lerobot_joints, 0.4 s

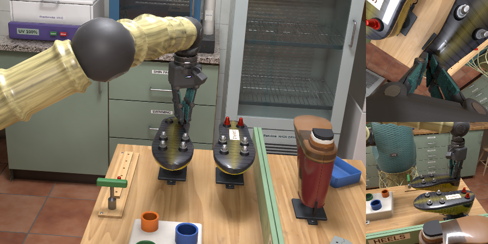R joints 120 -6 73 78 -56 -79 145, 667 324 180, 0 0 -100, -93 -36 0, 9. Torso joints 475. Camera 686 -1071 763, -1 92 -40, 100 3 5
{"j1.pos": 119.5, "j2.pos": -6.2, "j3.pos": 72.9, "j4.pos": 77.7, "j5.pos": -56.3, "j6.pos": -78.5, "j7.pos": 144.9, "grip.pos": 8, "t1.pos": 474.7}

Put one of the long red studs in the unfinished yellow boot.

{"j1.pos": 119.5, "j2.pos": -6.0, "j3.pos": 73.1, "j4.pos": 78.1, "j5.pos": -56.9, "j6.pos": -78.2, "j7.pos": 145.1, "grip.pos": 17, "t1.pos": 474.9}
